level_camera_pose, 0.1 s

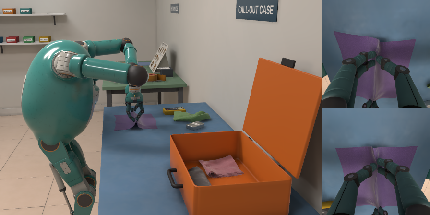R -142 567 1809, 1 100 -1, -99 1 -14, 0, tips 0 -7 147, 12 9 147, -12 9 147. L -167 568 2002, 0 100 0, 99 -1 15, 0, tips 0 8 146, 12 -8 147, -12 -8 147. Base. Camera 1419, 0 27 96, 100 1 0
R465642702501600499401501486000t500500500i500500500m500500500 L458642751500600500599499515000t500500500i500500500m500500500 B500500500

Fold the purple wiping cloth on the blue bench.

R464639702501600499401500486000t500525486i500481491m500483492 L458639751500600500599500515000t500476486i500517492m500517492
